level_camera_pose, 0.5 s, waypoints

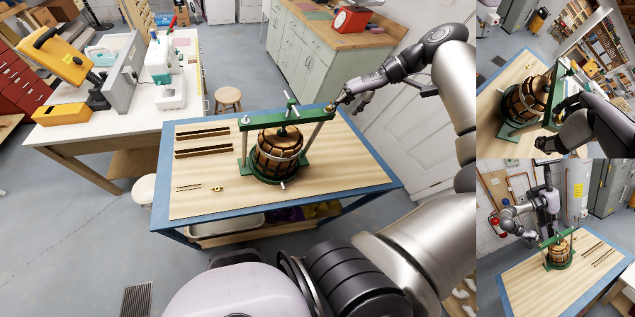R 316 319 389, -1 100 0, -98 -1 21, 31, tips 12 8 104, 13 67 105, 6 37 62, -8 34 55. Base. Head -10 56. Camera 1488, 0 83 56, 100 0 0
R579580347499600500402499521031t500500500i500500500m500500500r500500500 B500500500 E500500

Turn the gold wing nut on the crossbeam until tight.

R576580350500600500401500515034i500506500
